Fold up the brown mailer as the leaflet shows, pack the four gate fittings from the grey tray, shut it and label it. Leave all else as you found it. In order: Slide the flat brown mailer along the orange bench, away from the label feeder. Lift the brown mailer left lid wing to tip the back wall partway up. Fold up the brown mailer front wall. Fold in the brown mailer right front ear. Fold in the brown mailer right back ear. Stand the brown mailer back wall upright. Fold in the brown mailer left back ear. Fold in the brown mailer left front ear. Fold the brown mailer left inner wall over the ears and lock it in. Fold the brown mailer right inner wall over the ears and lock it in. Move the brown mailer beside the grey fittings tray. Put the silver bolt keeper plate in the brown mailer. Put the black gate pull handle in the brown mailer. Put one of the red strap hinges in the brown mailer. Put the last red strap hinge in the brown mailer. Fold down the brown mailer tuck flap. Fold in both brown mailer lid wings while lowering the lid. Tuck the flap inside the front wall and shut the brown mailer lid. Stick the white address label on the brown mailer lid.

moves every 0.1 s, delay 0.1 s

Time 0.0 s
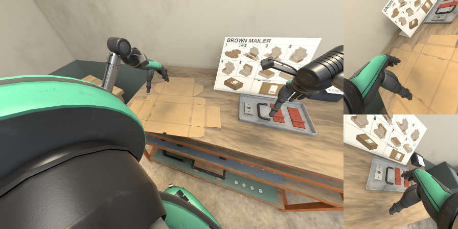C549 R592582327500600500570500571096t515488623i521606624m504606625r487607622l472604602e599547227 L476576365500600499430500429096t515512623i521394624m504394625r487393622l472396602e421582298 E546543

hold
B499502502
B496507507
L499500500 B492514515
B488521523
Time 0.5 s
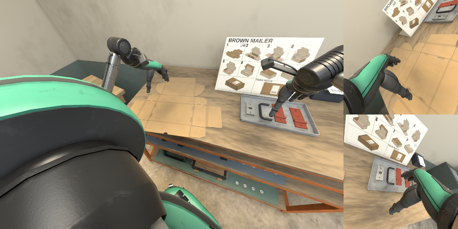C549 R592582327500600500570500571096t515488623i521606624m504606625r487607622l472604602e599547227 L476576365500600499430499429096t515512623i521394624m504394625r487393622l472396602e421582298 E546543

B484527530
B481533535
B478537541
B476541545
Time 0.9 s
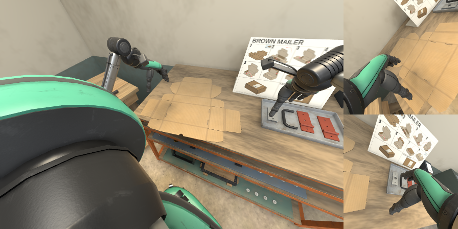C549 R592582327500600500570500571096t515488623i521606624m504606625r487607622l472604602e601547225 L476576365500600499430500429096t515512623i521394624m504394625r487393622l472396602e424582298 E546543

B474543548
B473545549
B473545550
B473544549
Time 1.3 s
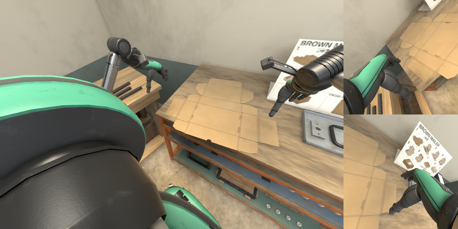C549 R592582327500600500570500571096t515488623i521606624m504606625r487607622l472604602e602547225 L476576365500600499430500429096t515512623i521394624m504394625r487393622l472396602e425582298 E546543

R500499499 B475542546
B477539543
B480535538
B483529533
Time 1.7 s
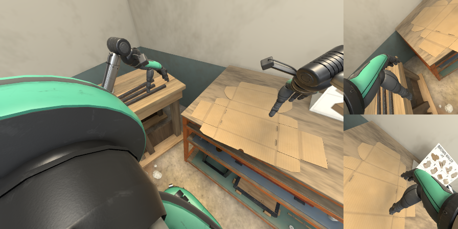C549 R592582327500600500570500571096t515488623i521606624m504606625r487607622l472604602e602547225 L476576365501600499430500429096t515512623i521394624m504394625r487393622l472396602e425582298 E546543

B486523525
B490517518
B494510510
hold
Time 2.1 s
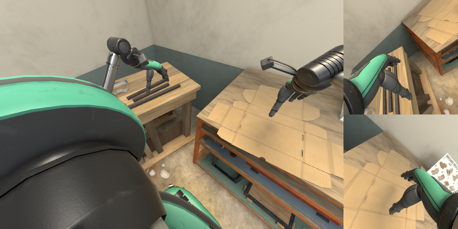C549 R592582327500600500570500571096t515488623i521606624m504606625r487607622l472604602e600547227 L476576365501600499430500429096t515512623i521394624m504394625r487393622l472396602e423582298 E546543

hold
hold
hold
hold
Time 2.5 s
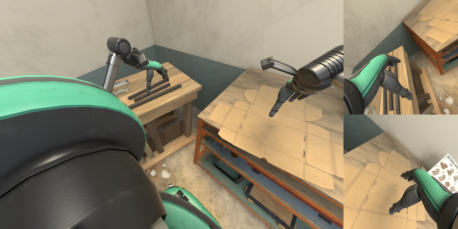C549 R592582327500600500570500571096t515488623i521606624m504606625r487607622l472604602e599547228 L476576365500600499430500429096t515512623i521394624m504394625r487393622l472396602e421582298 E546543

hold
hold
hold
E499500
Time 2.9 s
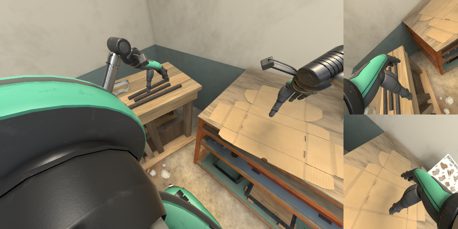C549 R592582327500600500570500571096t515488623i521606624m504606625r487607622l472604602e599547227 L476576365500600499430500429096t515512623i521394624m504394625r487393622l472396602e421582298 E546543

E485501
E457502
E421505
E390506
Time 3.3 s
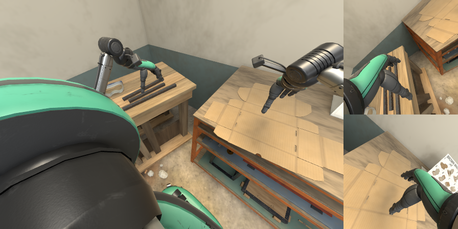C550 R584582334500600500564500577096t515488623i521606624m504606625r487607622l472604602e599546235 L465576362500600499436500423096t515512623i521394624m504394625r487393622l472396602e416581291 E541544

E371508
E370507
E386507
E417505
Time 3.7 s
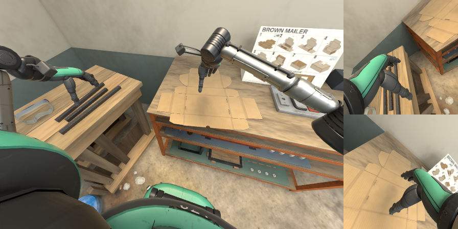C553 R523580360500600500520500598096t515488623i521606624m504606625r487607622l472604602e583545281 L405574328501600499480500402096t515512623i521394624m504394625r487393622l472396602e396580242 E513545

hold
hold
hold
hold
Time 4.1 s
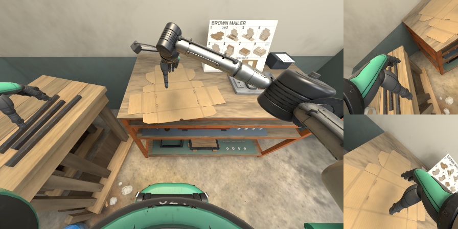C555 R494580362500600500498500600096t515488623i521606624m504606625r487607622l472604602e569544297 L385574305501600500502500400096t515512623i521394624m504394625r487393622l472396602e395579219 E500546

hold
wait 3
R500500503500498502500
R501500507501495505500e505511496
R504501513502492508500e508521493
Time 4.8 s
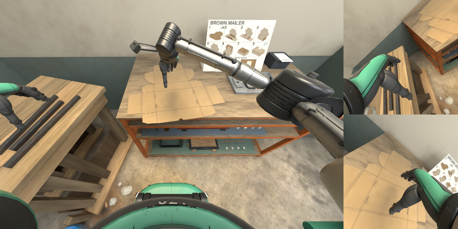C555 R493580363498600500496500600096t515488623i521606624m504606625r487607622l472604602e569545297 L385574305501600500502500400096t515512623i521394624m504394625r487393622l472396602e395579219 E500546

R509502520504491511500e511528489
R519503528508490513500e515532485
R532504533512491512500e518536480
R547506537515494510500e519538476
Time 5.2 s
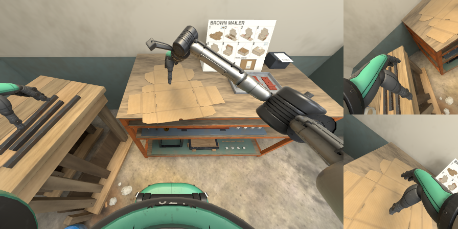C555 R497581372483598506484491598096t515488623i521606624m504606625r487607622l472604602e574554293 L385574305501600500502500400096t515512623i521394624m504394625r487393622l472396602e395580219 E500546

R563510538518497507500e520538472
R578513536520500503500e521536468
R587516529521503498500e520532466
R590517521519506494500e518528467
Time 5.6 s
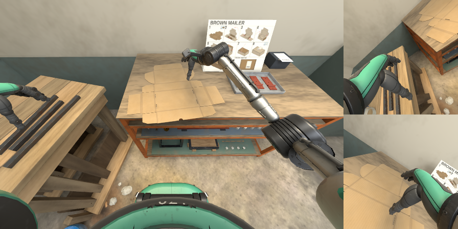C555 R522584388475593528482467593096t515488623i521606624m504606625r487607622l472604602e581569283 L385574305501600500502500400096t515512623i521394624m504394625r487393622l472396602e395579219 E500546

R585516513517507492500e516522470
R573514507513507491500e513517475
R555509503510506492500e509511481
R533506501e504506489
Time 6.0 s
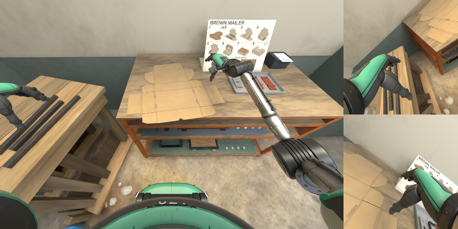C555 R555590394487586549485449585096t515488623i521606624m504606625r487607622l472604602e588578271 L385574305501600500502500400096t515512623i521394624m504394625r487393622l472396602e395579219 E500546

R514502500502501498500
hold
hold
hold
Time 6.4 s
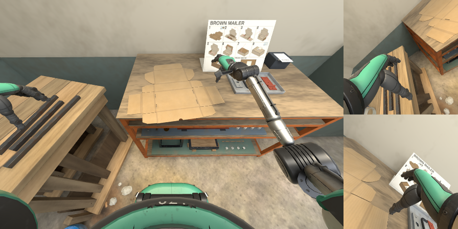C554 R561592394491585552485447584096t515488623i521606624m504606625r487607622l472604602e590579269 L385574305501600500502500400096t515512623i521394624m504394625r487393622l472396602e395580219 E500546

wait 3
R499499500
hold
hold
R500499499
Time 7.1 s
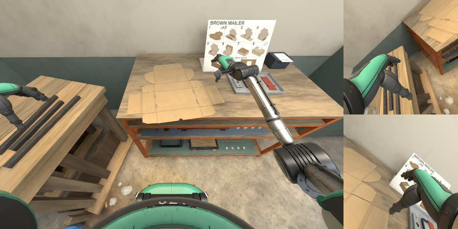C554 R561591394490585552485447584096t515488623i521606624m504606625r487607622l472604602e590579269 L385574305501600500502500400096t515512623i521394624m504394625r487393622l472396602e395580219 E500546

hold
hold
R500505503t500505501i500495501m500494500r500494500l500496502 L517504518505499500500t500495501i500505501m500506500r500506500l500504502
R499509506t500511501i500489501m500489500r500489500l500492504 L534509537509498501500t500489501i500511501m500511500r500511500l500508504
R499512507t500511501i500488501m500488500r500488500l500492504 L545513549512497501500t500489501i500512501m500512500r500512500l500508504
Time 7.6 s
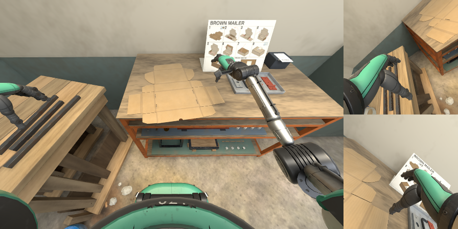C554 R561592395491585552485447584096t515489623i521604625m504605625r488605622l472603603e590579269 L386574307501600502503502400096t515511623i521396625m504395625r487394622l472397603e395580219 E500546

R500512507500501500500t500512500i500488500m500488500r500488500 L546512550512497501500t500488500i500512500m500512500r500512500
R500512507t500512500i500489500m500488500r500488500l501494503 L546512549513497501500t500488500i500511500m500512500r500512500l501506503
R499512507t500512500i500489500m500488500r500488500l501490503 L545512548513497501500t500488500i500511500m500512500r500512500l501510503
R499512507t500513500i500489500m500488500r500488500l500489502 L545513548513497501500t500487500i500511500m500512500r500512500l500511502e520514525
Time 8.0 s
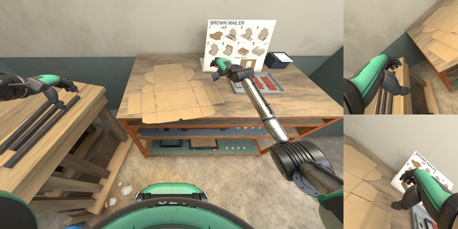C555 R560597397491585552486447584070t515504624i521588626m504589625r488589622l472595607e587579270 L404580327498599516507516402069t515496624i521412626m504411625r488410622l472405607e398583226 E500546

R499512507t500505500i500498500m500499500r500495500l500491501 L545512549513497501500t500494500i500502500m500501500r500505500l500509501e525516528
R499511507t501518498i500492499m500496499r500496500l500493500 L546512550514497501500t501481497i500509499m500504499r500504500l500507500
R499512506t500501500i500497500m500497500r500498500l500497500 L546513549513496501500t500499500i500503500m500503500r500502500l500502500
R499511507t500507499i500494499l500497500 L546513549513497501500t500494499i500506499l500503500
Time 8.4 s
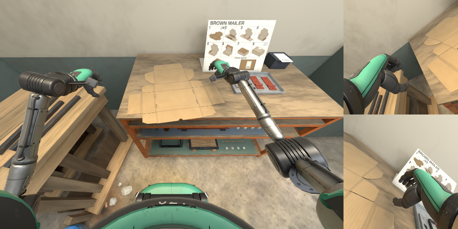C554 R560602400491585552486447584049t515517624i521580625m504582625r488580622l473582609e585579273 L421585347495595532510533406048t515483624i521420625m504419625r488420622l472418609e407588237 E500546

R500512507t499495500i500500501 L545513548513497501500t499506501i500499500
R500512507t500497500i500501500m500499500 L541515547512497501500r500501500
R499512506 L535519544511497501500
R498511507 L521528538
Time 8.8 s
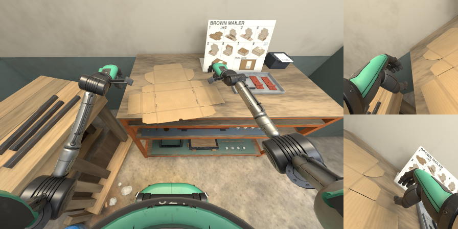C554 R559607403491585552486447584043t515519624i521576626m504577625r488578622l472580609e583578275 L437590367492588547514547413043t515481624i521424625m504423625r488422622l472420609e421593249 E500546

R499510506 L508537532504500500500
R499507504 L498542528
L496541525
L498527516
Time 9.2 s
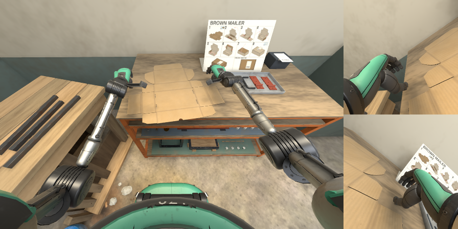C555 R559610406491585552486447584045t515517624i521577625m504577625r488578622l472579609e581576277 L442604381491585552515553416044t515483624i521423625m504423625r488423622l472421609e430593255 E500546

hold
L500501501
hold
hold
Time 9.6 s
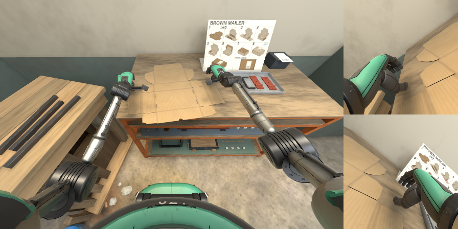C555 R559611406491585552486447584045t515517624i521577625m504577625r488578622l472579609e580576277 L442610385491585552514553416044t515483624i521423625m504423625r488423622l472421609e432592257 E500546

R500504500 L500504499
R501511499 L500511499
R501516499 L500516499
R501516498 L500516499
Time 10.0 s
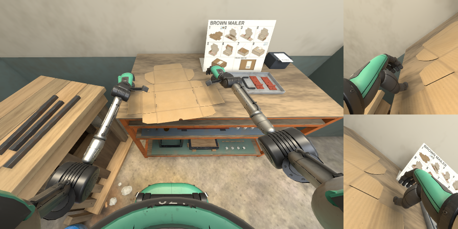C554 R559612406491585552486447584045t515517624i521577625m504577625r488578622l472579609e580576278 L442612385491585552515553416044t515483624i521423625m504423625r488423622l472421609e432593256 E500546

R501514496 L501512497
R501511493t500495501 L501511495
R500508485500501499500t499491502 L500507493t501506501
R500505472500503500500t500486503 L499505487499502500500t501509502
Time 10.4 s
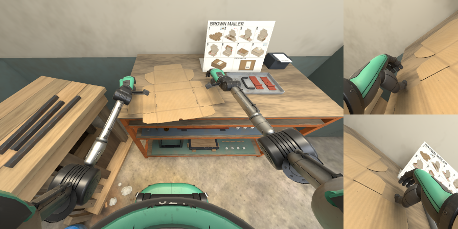C554 R559615405491585553486447583035t515527622i521577625m504577625r488578622l472579609e580577278 L442616384491584553515554417038t514476623i521423625m504423625r488423622l472421609e434594256 E500546

R501505461499504500500t500484503 L499503480499503500500t501513502
R502505456499505500500t500481503 L499503476499504501500t500515502
R501505458499504499500t499479502 L499503476499504501500t499517502
R501506461499504499500t499479501 L499504478499504500500t499517501
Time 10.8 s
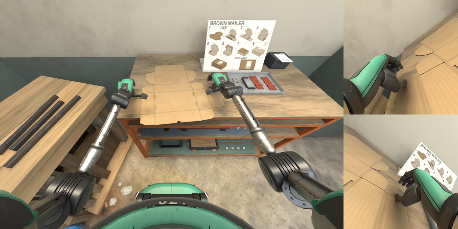C554 R560615392493584554490446584036t515526624i521577625m504577625r488578622l472579609e581588263 L442616377493585553512553416037t516475624i521423625m504423625r488423622l472421609e430595249 E500546

R502506468499503500500t499478501 L499505479499504500500t498517501
R502507474498503500500t500477500 L499505481499503500500t498518500
R501506483t500477500 L499505486499502500500t498518500
Rt500477500 L500505493t498519500
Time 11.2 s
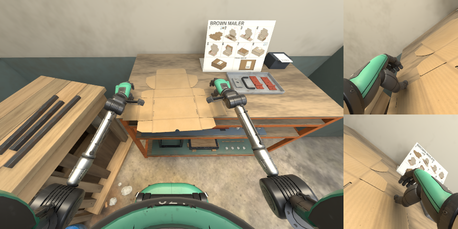C554 R560614379496584554493446584040t515522624i521577625m504577625r488578622l472579609e581594250 L442615369495584553508554416040t516479624i521423625m504423625r488423622l472421609e425596242 E500546

Rt499478500 L500505498
Rt499478499 Lt498517500
R500508499 Lt498517500
Rt499479499
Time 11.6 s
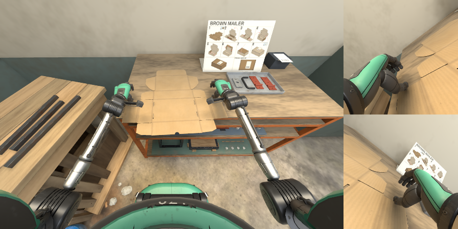C554 R560614377496584554494446584044t515518624i521577625m504577625r488578622l472579609e581595249 L442615368496584553507554416044t515483624i521423625m504423625r488423622l472421609e424596240 E500546

Rt500479500
hold
Rt500481500
Rt500482499 Lt498515501
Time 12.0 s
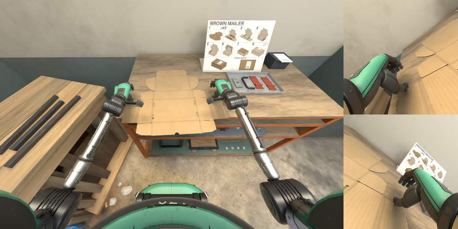C554 R560613377496584554494446584046t515515624i521577625m504577625r488578622l472579609e581595249 L442614368496584553507553416045t515484624i521423625m504423625r488423622l472421609e424596240 E500546

Rt500483499
R499505497t500493500i500496500m500496500r500496500l500496500 L500501502
R494490490500500500500t500504500i500491500m500491500r500490500l500491500 L499484507498499498500
R486479479501500502500t500507500i500488500m500488500r500488500l500488500 L500469512496498493500
